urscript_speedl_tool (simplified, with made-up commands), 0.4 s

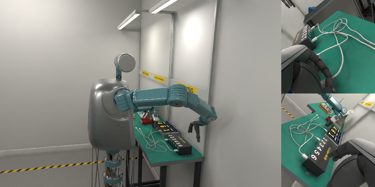R 350 495 1189, -3 99 12, -22 -12 97, 96, tips 15 -12 123, 21 106 124, 4 106 125. L 141 673 1753, -8 99 -13, -33 10 94, 0, tips 18 -39 107, 20 -53 109, 6 -44 63. Base. Camera 706, 0 19 98, 100 -2 0

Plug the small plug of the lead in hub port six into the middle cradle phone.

right: speedl(in_tool([0.000, 0.000, 0.000, 0.00, 0.00, 0.00]), a=5)
right: rq_move(0)
right: set_thumb([0.000, 0.000, 0.000])
right: set_index([0.000, 0.000, 0.000])
right: set_middle([0.000, 0.000, 0.000])
left: speedl(in_tool([-0.018, -0.001, -0.006, 0.04, 0.01, 0.02]), a=5)
left: rq_move(254)
left: set_thumb([0.000, 0.000, 0.000])
left: set_index([0.000, 0.000, 0.000])
left: set_middle([0.000, 0.000, 0.000])
set_base([0.000, 0.000, 0.000])
